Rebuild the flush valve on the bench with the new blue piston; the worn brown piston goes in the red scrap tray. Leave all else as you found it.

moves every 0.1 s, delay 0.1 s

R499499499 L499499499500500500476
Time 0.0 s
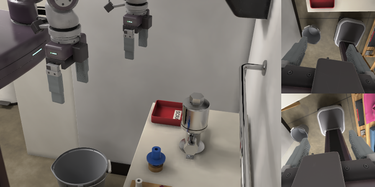C532 R460613435501600500460500408094e424498423 L497628519500600500460500408094e471506511

L502499496500502500500
L508500491500506499500
L517500483500512499500
L526501475500518500500
L533502468500522500500
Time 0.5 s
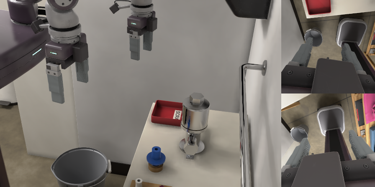C532 R460613435501600500460500408094e424498423 L504628512500600500445500416070e474508506

L538502465500523499500
L539502463500524499500
L540502463499525500500
L539503463499525500500
L537504465499524499500
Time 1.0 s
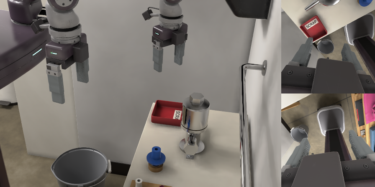C532 R460613435501600500460500408094e424498423 L526630494499600500415499448070e485517495

L533503468499524499500
L528503473499523499500
L521502480500519499500
L514501486500514499500
L507500492499508499500
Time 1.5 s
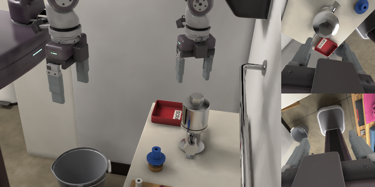C532 R460613435501600500460500408094e424498423 L540632481499600501402499483070e491525488

hold
L499499499500500499500
L499499500
L499499500500500500486
L500501499500508500500
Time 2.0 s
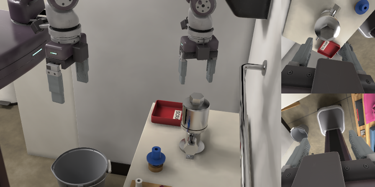C532 R460613435501600500460500408094e424498423 L541632481500600500401500485070e492526488

L500504497500521500500
L501510495500533499500
L502515493500541499500
L502518494500543499500
L501519496500541500500
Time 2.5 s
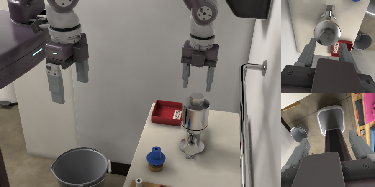C532 R460613435501600500460500408094e424498423 L542638478500600500407500537056e494529486

L500517497500530500500
L499514498500515499500
L499511500500505499500
L499508500500501499460
L498504500500499500460
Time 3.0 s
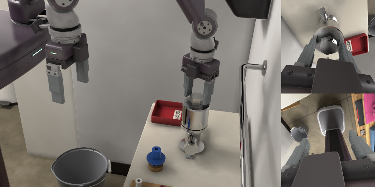C532 R460613435501600500460500408094e424498423 L543646478500600500427500568056e497536485

L498501499500499500460
L499499499500500500490
L499499499500500500490
L499499499500500500490
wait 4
L499499499500482500500
L499499499500462500500
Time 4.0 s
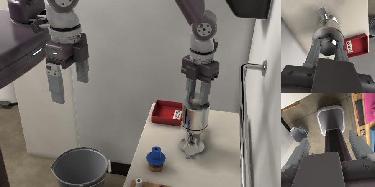C532 R460613435501600500460500408094e424498423 L542647478500600500425500566036e497537485

L499499499500450500500
L499499499500446500500
L499499499500444500500
L499499499500444500500
L499499499500444500500
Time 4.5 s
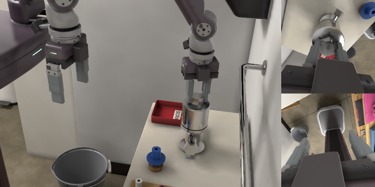C532 R460613435501600500460500408094e424498423 L542647478500600500402500478036e497537485

L499499499499444500500
L499499499499444500500
L500499499499445500500
L500499499499445500500
L500499499499445500500
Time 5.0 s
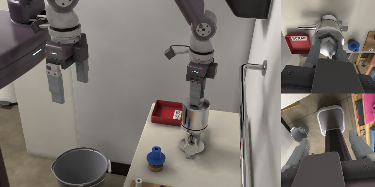C532 R460613435501600500460500408094e424498423 L542647478500600501479501402036e497537485

L500499499499445500500
L500500500499444500500
L500500500499444500500
L500500500499445500500
L500500500499445499500
